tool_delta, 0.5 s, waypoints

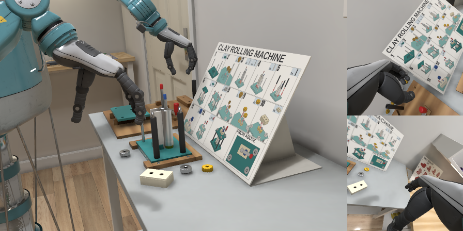R -130 182 619, 0 100 0, 98 0 -18, 96, tips 15 -12 123, 21 106 124, 4 106 125. L 8 206 1159, 0 100 1, -100 0 1, 30, tips 15 -25 124, 24 -69 125, 7 -69 126. Base. Camera 393, -2 29 96, 100 8 0

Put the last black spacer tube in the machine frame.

R500500500 L380469521499501500500t499501500i500500500
